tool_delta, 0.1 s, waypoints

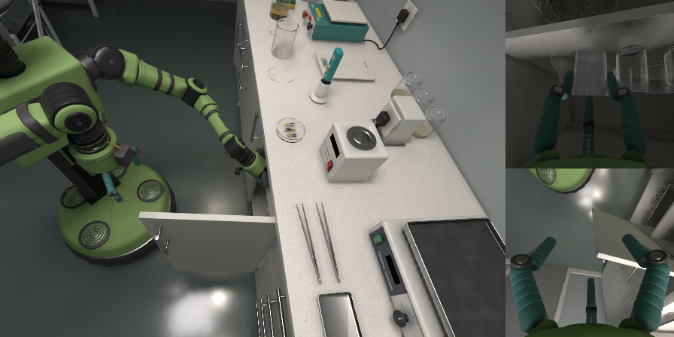R -254 554 297, 0 100 0, 64 0 77, 102. L 188 889 521, 72 69 -11, -21 36 91, 54. Camera 1514, 10 84 53, 99 -12 0

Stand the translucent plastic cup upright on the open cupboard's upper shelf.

R500500500500500500500 L486497586500500500498
